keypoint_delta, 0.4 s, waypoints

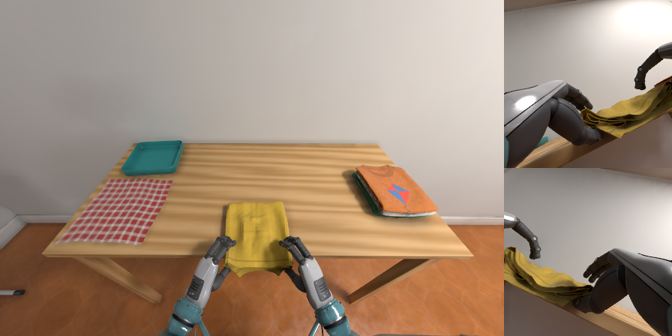R 88 505 198, -50 46 74, 1 -85 53, 42, tips 15 18 124, 21 75 125, 4 75 125. L -57 506 200, 51 46 73, -1 85 -53, 42, tips 15 -18 124, 21 -75 125, 4 -75 125. Base. Head 0 43. Camera 530, 0 68 73, 100 0 0

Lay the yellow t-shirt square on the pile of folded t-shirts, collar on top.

R500502499500494502500504496t500506500i500496500m500496500 L500502498500496503500505498t500495500i500504500m500504500 B500500500
